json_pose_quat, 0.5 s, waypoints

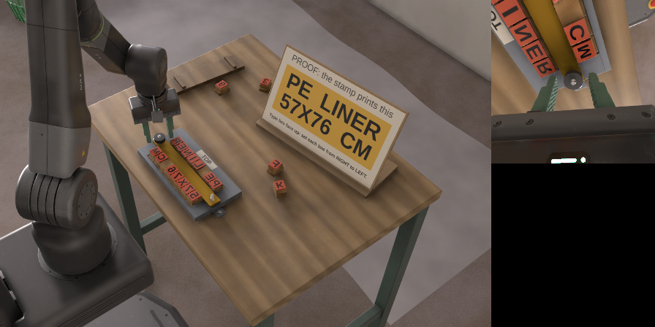R 364 168 45, 0 1 -100, -95 31 0, 44. Base. Camera -72 -790 1114, 39 53 -75, 81 -59 0
{"arm": {"position": [0.364, 0.168, 0.045], "rotation": [0.002, -0.587, 0.809, 0.002], "gripper": 0.044}, "base": [0.000, 0.000, 0.000]}

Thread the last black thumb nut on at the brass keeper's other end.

{"arm": {"position": [0.392, 0.170, 0.064], "rotation": [0.001, -0.647, 0.762, 0.002]}}
